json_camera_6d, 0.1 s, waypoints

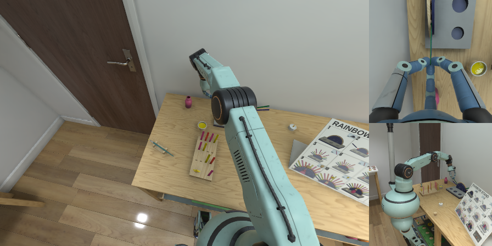R 168 -157 855, 40 52 75, -63 76 -19, 1, tips 0 -9 147, 7 4 147, -7 4 146. Base. Head 12 57. Camera 756, 0 -54 -84
{"arm": {"position": [0.168, -0.157, 0.855], "rotation": [0.668, 0.395, -0.631, -0.627, 0.755, -0.191], "gripper": 0.001, "thumb": [0.000, -0.009, 0.147], "index": [0.007, 0.004, 0.147], "middle": [-0.007, 0.004, 0.146]}, "base": [0.000, 0.000, 0.000], "head": [0.211, 0.995]}

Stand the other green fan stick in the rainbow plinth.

{"arm": {"position": [0.179, -0.153, 0.860], "rotation": [0.668, 0.396, -0.630, -0.627, 0.755, -0.190], "gripper": 0.000, "thumb": [0.000, -0.006, 0.145], "index": [0.004, 0.001, 0.145], "middle": [-0.006, 0.004, 0.145]}, "base": [0.000, 0.000, 0.000], "head": [0.209, 0.993]}
